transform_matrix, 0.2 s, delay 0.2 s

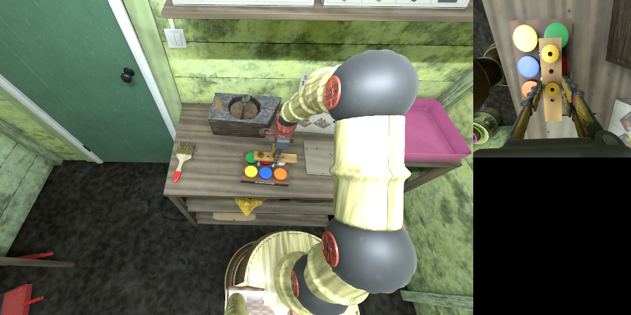R 531 25 909, 0 0 -100, 100 -6 0, 43. Base. Head 2 60. Camera 45 193 1719, 50 1 -86, 3 -100 0
matrix: 0.055 0.998 0.002 0.531 0.998 -0.055 -0.003 0.025 -0.003 0.002 -1.000 0.909; gripper: 0.043
base: 0.000 0.000 0.000
head: 0.030 1.040

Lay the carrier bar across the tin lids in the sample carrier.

matrix: 0.064 0.998 0.001 0.509 0.998 -0.064 0.006 0.063 0.006 0.001 -1.000 0.904; gripper: 0.025
